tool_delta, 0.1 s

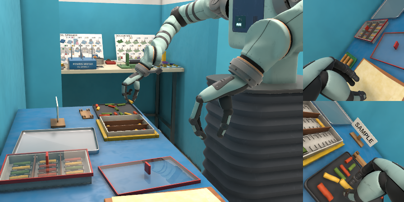R -79 306 1390, 0 100 0, -94 0 -35, 2, tips 13 29 104, 13 50 105, 5 37 61. L 119 203 647, 0 100 0, 100 0 9, 22, tips 13 -22 105, 17 -56 106, 3 -57 105. Base. Camera 1166, 0 22 98, 100 -2 0

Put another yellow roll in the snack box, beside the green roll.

R563522498500500506498t500501500i500499499m500500500 L499499500500500500501t500500500i500500500m500500500 B500500500
